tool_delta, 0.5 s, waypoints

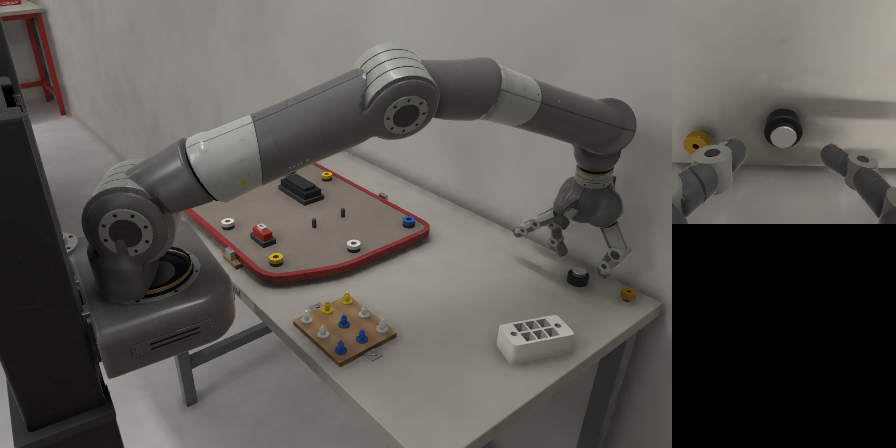R 460 597 934, 13 98 13, -60 -3 80, 63, tips 0 -44 176, 30 125 157, 0 42 178, -30 122 159. Base. Camera 1516, -1 48 87, 100 2 0

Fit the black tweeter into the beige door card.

R499501501500500500501t500499500i500500501m500500500r500503497
